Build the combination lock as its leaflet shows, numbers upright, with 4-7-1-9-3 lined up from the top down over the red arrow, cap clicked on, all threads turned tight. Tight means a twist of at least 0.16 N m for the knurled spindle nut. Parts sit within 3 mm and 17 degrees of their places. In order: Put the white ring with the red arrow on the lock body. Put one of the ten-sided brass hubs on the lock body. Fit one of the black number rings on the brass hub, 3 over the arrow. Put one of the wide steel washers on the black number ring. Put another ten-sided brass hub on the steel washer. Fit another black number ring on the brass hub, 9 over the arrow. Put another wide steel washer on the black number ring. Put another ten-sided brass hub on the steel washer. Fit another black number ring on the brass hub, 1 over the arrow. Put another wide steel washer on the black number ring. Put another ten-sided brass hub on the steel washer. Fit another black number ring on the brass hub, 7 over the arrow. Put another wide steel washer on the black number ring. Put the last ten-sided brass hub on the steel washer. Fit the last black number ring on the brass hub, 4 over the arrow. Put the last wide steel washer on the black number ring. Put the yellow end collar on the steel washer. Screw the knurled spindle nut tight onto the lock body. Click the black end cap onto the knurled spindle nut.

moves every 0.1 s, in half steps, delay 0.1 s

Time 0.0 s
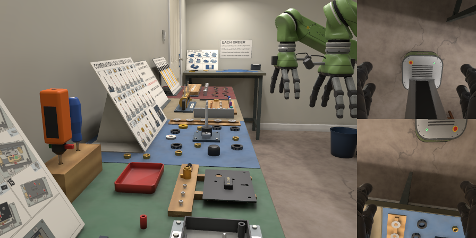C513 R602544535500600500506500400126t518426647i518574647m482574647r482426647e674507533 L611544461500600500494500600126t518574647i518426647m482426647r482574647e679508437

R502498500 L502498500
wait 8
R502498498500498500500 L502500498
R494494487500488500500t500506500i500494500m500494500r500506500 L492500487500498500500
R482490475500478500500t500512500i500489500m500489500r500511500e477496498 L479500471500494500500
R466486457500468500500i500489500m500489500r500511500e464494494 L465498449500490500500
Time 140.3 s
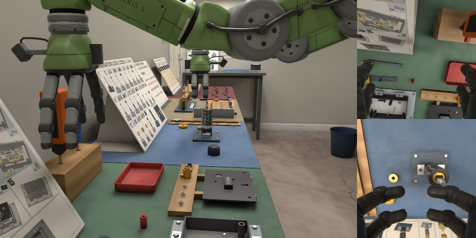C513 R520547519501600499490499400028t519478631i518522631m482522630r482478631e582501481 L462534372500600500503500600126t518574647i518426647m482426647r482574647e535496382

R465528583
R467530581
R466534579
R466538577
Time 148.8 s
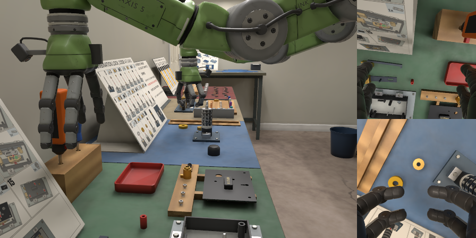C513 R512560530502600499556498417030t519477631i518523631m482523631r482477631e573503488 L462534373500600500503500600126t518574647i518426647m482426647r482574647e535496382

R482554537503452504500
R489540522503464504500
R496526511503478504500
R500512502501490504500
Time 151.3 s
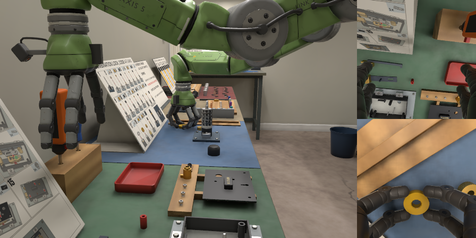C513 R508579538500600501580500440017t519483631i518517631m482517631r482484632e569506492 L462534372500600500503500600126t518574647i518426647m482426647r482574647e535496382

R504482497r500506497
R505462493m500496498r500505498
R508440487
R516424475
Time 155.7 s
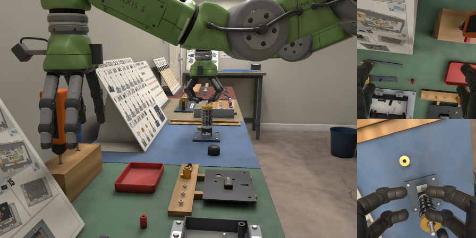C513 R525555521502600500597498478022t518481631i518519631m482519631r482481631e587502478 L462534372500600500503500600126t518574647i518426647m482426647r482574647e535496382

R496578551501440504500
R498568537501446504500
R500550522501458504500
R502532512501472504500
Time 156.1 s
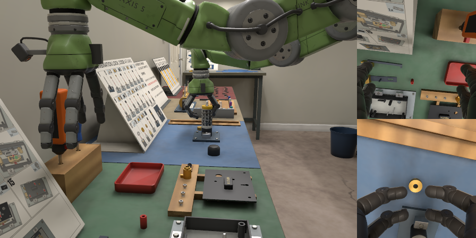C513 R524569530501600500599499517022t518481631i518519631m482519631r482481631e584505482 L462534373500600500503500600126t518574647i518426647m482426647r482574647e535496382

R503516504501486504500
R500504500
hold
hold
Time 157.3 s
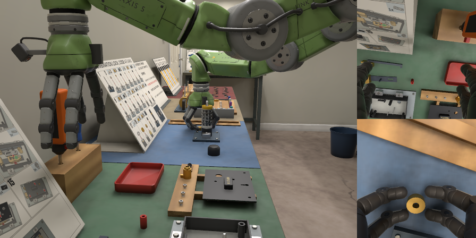C513 R524579531500600500597500523019t518482631i518517631m482517631r482483631e584509483 L462534372500600500503500600126t518574647i518426647m482426647r482574647e535496382

Rt500504500i500495500m500495500r500506500
Rt500503500i500495500m500495500r500506500
Rt500503500i500495500m500495500r500506500
Rt500503500i500495500m500495500r500506500
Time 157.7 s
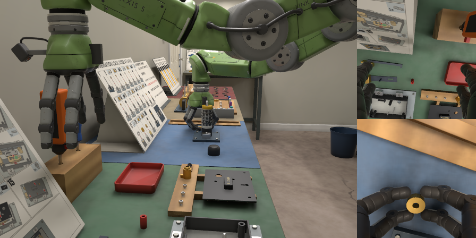C513 R524579531500600500597500523009t518487631i518511631m482512631r482490631e584509483 L462534372500600500503500600126t518574647i518426647m482426647r482574647e535496382

Rt500504500i500495500m500495500r500506500
Rt500504500i500494500m500495500
Rt500504500m500495500r500501499
R502498500t500504500i500500499
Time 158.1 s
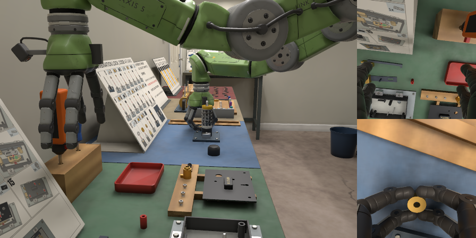C513 R524579531500600500597500523000t518491631i518506631m482507632r482494632e584509483 L462534372500600500503500600126t518574647i518426647m482426647r482574647e535496382

R502490500t500505500m500499499
R502476498500496500500t500501498i500496497m500497497r500505497
R502452498500486500500t500501498i500492497m500494497r500508497
R502432498500474500500m500494497
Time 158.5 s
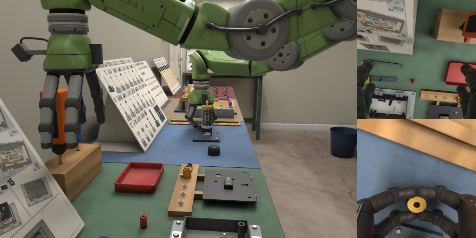C513 R524574530500600500596500527000t518492630i518506631m482506631r482494631e585507482 L462534373500600500503500600126t518574647i518426647m482426647r482574647e535496382

R502418489500458500500
R505412481500444498500
R505412471500434498500
R507418458500430498500
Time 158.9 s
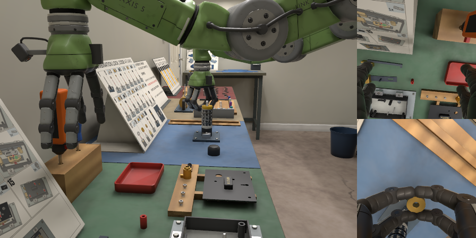C513 R525555527499600501579500562000t518492630i518504631m482506631r482494631e587500480 L462534372500600500503500600126t518574647i518426647m482426647r482574647e535496382

R508432440500426498500e516482475
R510444427498426498500e520500472
R510464423498434498500e522506472
R510478427498442498500e522502474
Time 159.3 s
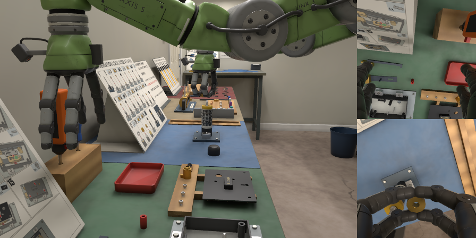C513 R526543512499600501537499593000t518492630i518504631m482506631r482494631e592498474 L462534372500600500503500600126t518574647i518426647m482426647r482574647e535496382

R509490444498454498500e517504481
R506496464498468498500e509502490
R503500481498484498500
hold
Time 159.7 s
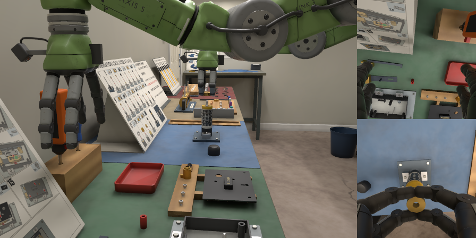C513 R528542504500600500513500599000t518492630i518504631m482506631r482494631e595499471 L462534372500600500503500600126t518574647i518426647m482426647r482574647e535496382

R502500500
hold
R504500499
R504504499
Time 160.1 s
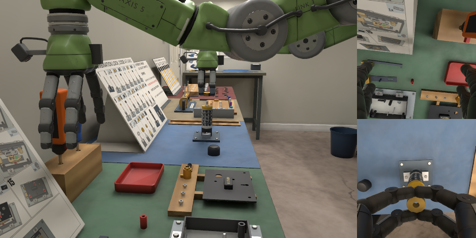C513 R528542504500600500513500599000t518492630i518504631m482506631r482494631e595499471 L462534372500600500503500600126t518574647i518426647m482426647r482574647e535496382

R502510500
R502512500
R502512500502498498500
R502514500
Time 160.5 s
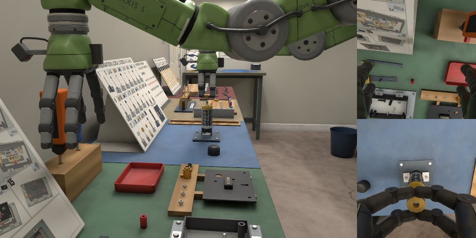C513 R528545504501600500513500599000t518492630i518504631m482506631r482494631e595500471 L462534372500600500503500600126t518574647i518426647m482426647r482574647e535496382

R502516500500500500500
R504514499
R504512499
R502512500
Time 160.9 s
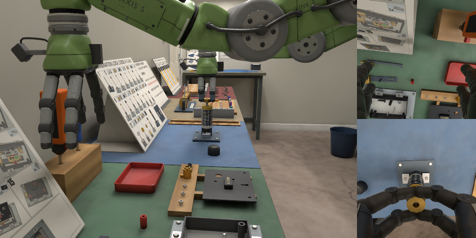C513 R528548504501600500513500599000t518492630i518504631m482506631r482494631e595502471 L462534372500600500503500600126t518574647i518426647m482426647r482574647e535496382

R502508502
hold
R502502500500502500500
R502502500500518500500
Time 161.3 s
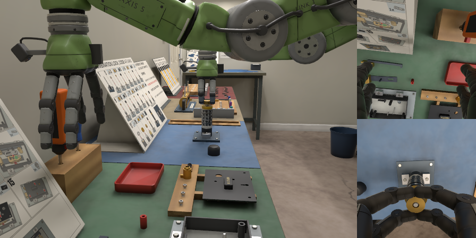C513 R528549504501600500513499599000t518491630i518504631m482506631r482494631e595502471 L462534372500600500503500600126t518574647i518426647m482426647r482574647e535496382

R502502500500536502500e502500500
R502502500500562502500
R502500500500584502500
R502500500500598500500
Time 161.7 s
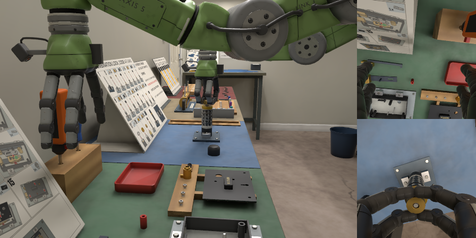C513 R528549504500600500553500584000t518491630i518504630m482506631r482495631e595504471 L462534372500600500503500600126t518574647i518426647m482426647r482574647e535496382

R502500500500604500500
R502500500500608502500
R502500500500608500500
R502500500500608500500
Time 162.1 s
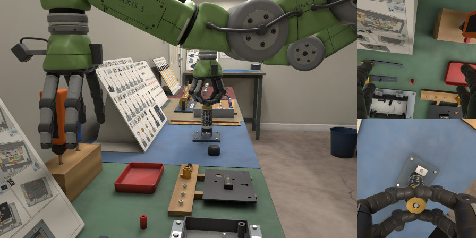C513 R528549504500600500598500521000t518491630i518504630m482506631r482495631e594508471 L462534372500600500503500600126t518574647i518426647m482426647r482574647e535496382

R502500500500608500500e496510501
R502500500500608500500e498500500
R502500502500610500500
R502500502500608500500e496504501
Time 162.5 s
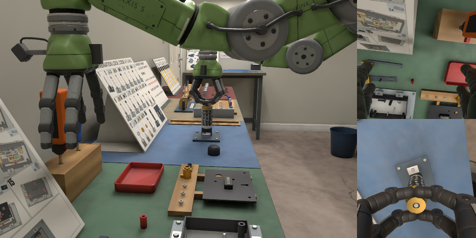C513 R528549504500600500582500443000t518491630i518504630m482507631r482495631e594510471 L462534372500600500503500600126t518574647i518426647m482426647r482574647e535496382

R502500500500608500500e500498500
R502500500500608500500e498496500
R502500502500610500500e496500501
R502500502500610500500e496500501
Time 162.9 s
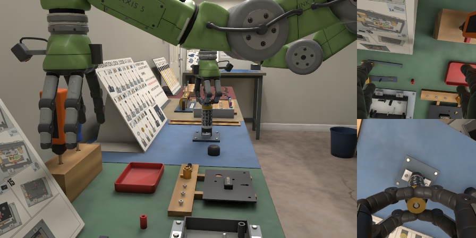C513 R528550504500600500515500401000t518491630i518504630m482507631r482495631e594510471 L462534372500600500503500600126t518574647i518426647m482426647r482574647e535496382

R502500500500608500500e498500500
R502500500500608500500e498498500
R502500500500608500500e498500500
R502500500500608500500e498502500
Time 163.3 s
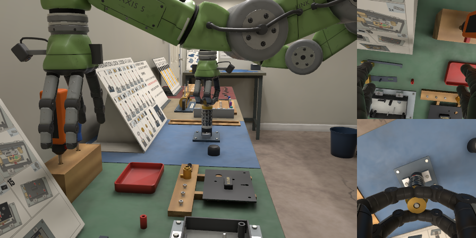C513 R528550504500600500438500421000t518491630i518504630m482506631r482496631e594510471 L462534372500600500503500600126t518574647i518426647m482426647r482574647e535496382

R502498500500608502500e498500500
R502498500500610502500e500500500
R502500500500610500500e498500500
R502500502500608500500e498498500
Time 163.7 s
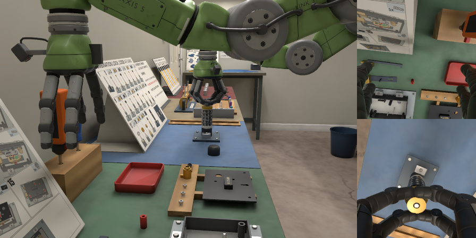C513 R528550504500600500400500491000t518491630i518503630m482506631r482496631e594510471 L462534372500600500503500600126t518574647i518426647m482426647r482574647e535496382

R502498502500608500500e498498500
R502498500500608500500e498502500
R502500500500610502500e498506500
R502500502500610502500
